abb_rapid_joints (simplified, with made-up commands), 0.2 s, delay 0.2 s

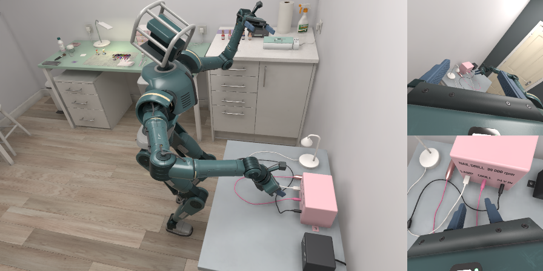R joints 97 68 -107 90 -82 42 -11, 575 -364 99, 53 28 -80, 48 -88 1, 44. L joints 57 51 7 103 -71 78 5, 445 275 487, 52 -85 -7, -80 -51 32, 110. Torso joints 339. Base. Camera 489 -1061 962, -21 73 -65, 97 22 -7
T_ROB_R: MoveAbsJ [96.6,68.4,-107.4,90.2,-81.9,41.9,-10.7], v10, fine, tool0;
T_ROB_R: g_MoveTo 43.5;
T_ROB_L: MoveAbsJ [56.7,50.6,6.6,103.4,-70.8,78.4,4.8], v10, fine, tool0;
T_ROB_L: g_MoveTo 110.0;
Set_torso [338.8];
Set_base [0.0,0.0,0.0];

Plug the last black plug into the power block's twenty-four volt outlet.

T_ROB_R: MoveAbsJ [91.6,65.7,-99.8,86.2,-61.6,54.2,-49.9], v200, fine, tool0;
T_ROB_L: MoveAbsJ [56.7,50.6,6.5,103.4,-70.8,78.4,4.8], v10, fine, tool0;
